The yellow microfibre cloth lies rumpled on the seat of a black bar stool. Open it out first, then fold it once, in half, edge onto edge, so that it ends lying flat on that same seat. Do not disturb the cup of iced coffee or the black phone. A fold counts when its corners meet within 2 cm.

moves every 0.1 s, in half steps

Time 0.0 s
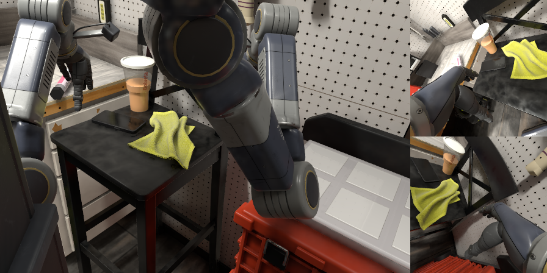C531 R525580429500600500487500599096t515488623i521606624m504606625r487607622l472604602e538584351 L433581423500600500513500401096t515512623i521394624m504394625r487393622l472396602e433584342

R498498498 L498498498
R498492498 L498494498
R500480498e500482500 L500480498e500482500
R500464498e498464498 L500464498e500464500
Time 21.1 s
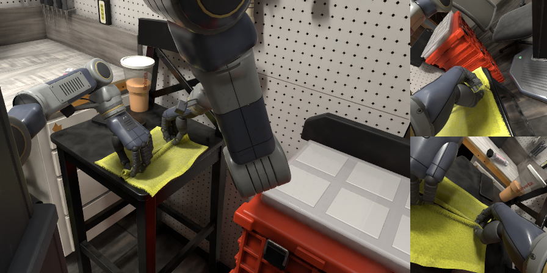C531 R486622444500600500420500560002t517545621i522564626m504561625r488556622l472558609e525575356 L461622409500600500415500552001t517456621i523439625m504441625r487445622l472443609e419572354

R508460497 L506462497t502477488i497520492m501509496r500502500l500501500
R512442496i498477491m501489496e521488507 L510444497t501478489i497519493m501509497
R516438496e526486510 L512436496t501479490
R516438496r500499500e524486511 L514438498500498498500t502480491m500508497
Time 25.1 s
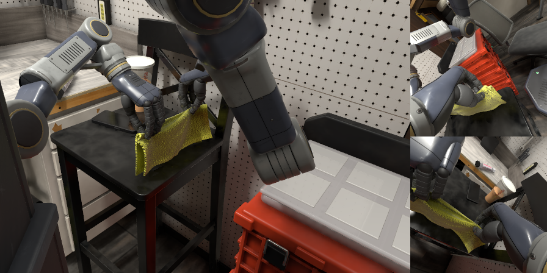C531 R497595442500600500421500561003t517543622i521563627m504560626r488553622l473555609e534570358 L471595409515599493413517546003t516461624i521443626m504443626r487449622l473448609e426568357

hold
hold
R491508505497500496500 L488508504498500498500
R482518513495500493500 L479518511497500496500
R472526518492500489500 L474526518497500494500
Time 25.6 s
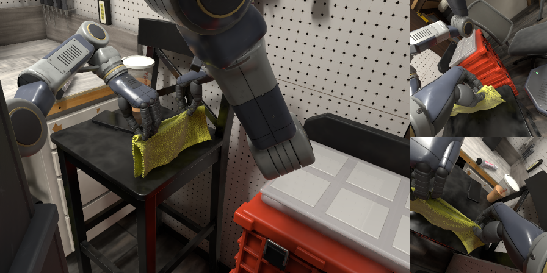C531 R495598444504600497421505561003t517543622i521563627m504560626r488553622l473555609e534569361 L468598411517598491413519546003t516461624i521443626m504443626r487449622l473448609e425568358

R469528521492500487500 L471530520497500492500
R467530523490500487500t500511496 L467530521497500490500
R465530525490500487500 L467530521497500492500
R465532523492500487500t500512495 L467532523497500492500
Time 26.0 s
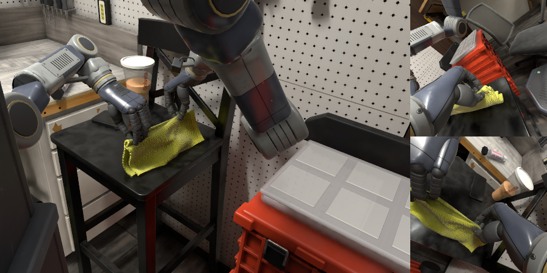C531 R488605450513599489422517560003t517543623i521562627m504559626r488553622l473555609e533566371 L462605416523597488414526545003t516461624i521443626m504443626r487449622l473448609e421568362

R465534523492500487500 L467534523497500492500
R467532523492500487500 L467532523497500494500
R467532523492500489500e481478551 L467532523497500496500
R467532523495500491500 L467532521497500496500
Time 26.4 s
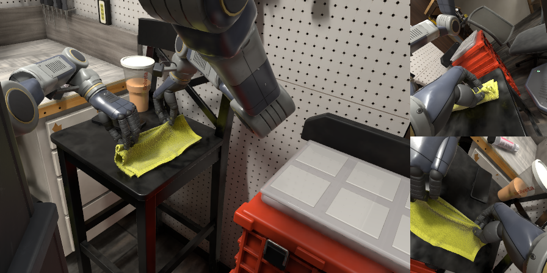C531 R481613455523596483424528559003t517542623i521562626m504559625r488553622l473555609e529562382 L455612421527595486416531544003t516461624i521443626m504443626r487449622l473448609e417566368

R467530523495500493500 L467532521499500494500
R471528520495502495500 L469530521499500496500
R472524518497500494500t499511496 L472524518500500498500
R480516513t499508497i500489496m500496498 L480514513500500498500t500499500i500502499r500499499l500498500
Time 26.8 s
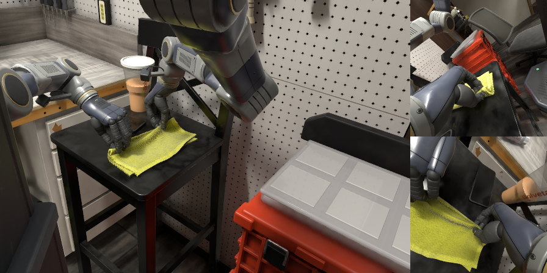C531 R475619460527594479426534557004t517542623i521562626m504559625r488553622l473555609e523558391 L449619426530594485417534544003t516461624i521443626m504443626r487449622l473448609e412563375

R485506508500500498500t499507498i500490497 L487506508t500503500i500499499m500499499r500494500l499493500
R492500503t499504499i500492498m500497499r499501500l500502500 L490500503t499505501i500498500m500497500r500492499l500493500
R494496501500500502500t498496501i499497499m500501500r499506500l499507500 L494498501t500505500i500497500m500497500r500491500l500492500
Rt498491501i499501499m500504500r500508500l500507500 L496496501502500502500t500507500i500495500m500495500r500492500l500493500
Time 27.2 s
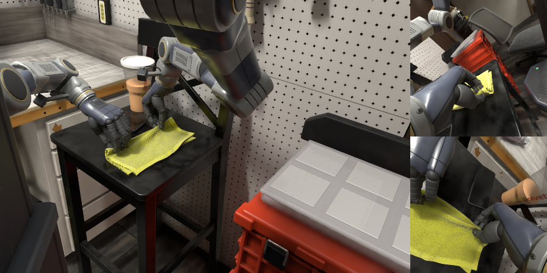C531 R473619461527594479426534558007t517538624i521561626m504560625r487556622l472558609e521558393 L447619427530594485417534544011t515466624i521440626m504440625r487440621l473439609e411562377

R496494499502500502500t498492501i499500499m500503500r500507500l500507500 L496494501t500504500i500497500m500497500r500496500
R496492501t498489500i500505499m500506500r500508500l500508500 L498492498500500502500t500505500i500495500m500495500r500494500l500493500
R496492501503500504500t499494500i500503500m500503500r500504500l500505500 L496492499501500504500r500496500
R496490501503500504500t500494500i500506500m500505500r500507500l500507500 L496490501503500504500t500505500i500495500m500495500r500494500l500494500
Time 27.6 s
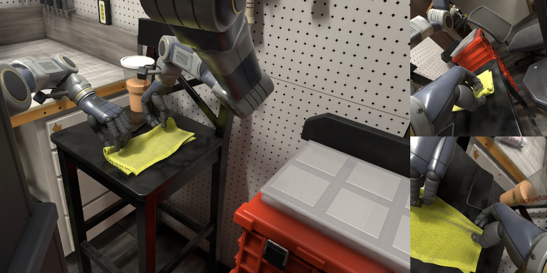C531 R472618461525595480425532558023t515527624i521565625m504565625r487565622l472567609e521558392 L446618428528595486416531544021t515471624i521435625m504435625r487434621l472432609e411562377

R494484501505500505500t500498500i500503500r500504500l500504500 L494484503503500506500t500503500m500497500r500497500l500497500
R492474503507500507500t500496500i500505500m500505500r500505500l500505500 L492474503505500509500t500504500i500496500m500496500r500496500l500496500e512498498
R493468505508500511500i500503500m500503500 L490468503508500511500t500503500m500497500e516498496
R494472503510500513500t500497500i500503500m500503500r500503500l500504500 L494472501506500513500t500504500i500497500m500496500r500497500l500497500
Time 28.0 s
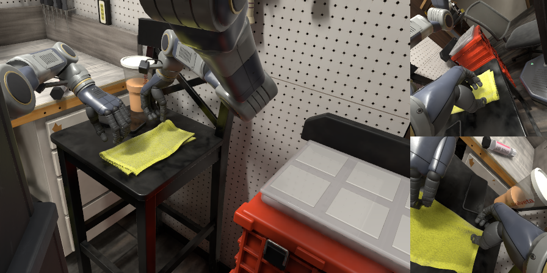C531 R471613463518597486423523559031t515524624i521570625m504570625r487570622l472572609e522558391 L445612429521597490414523545030t515475624i521431625m504431625r487430622l472428609e414562376

R498482500512500510500t500498500i500502500m500502500 L497482496506500515500
R514492498516500510500r500502500 L506492483508500517500
R532500495521500509500 L514502472511500519500
R541506492523498509500 L521506465510500517500
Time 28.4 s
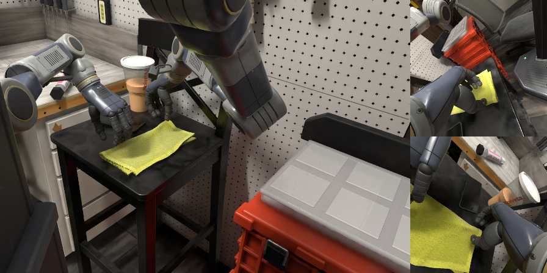C531 R475612463511599499422509562034t515523624i521571625m504571625r487572622l472574609e526563383 L446612426508600496412509546034t515478624i521429626m504428625r487428621l472427609e416565370

R539510492519498507500 L521510463508500515500
R525516494513500504500 L514514474505500509500
R512520496508500501500e503510481 L508518487503500506500
R503524495e503506490 L503524493
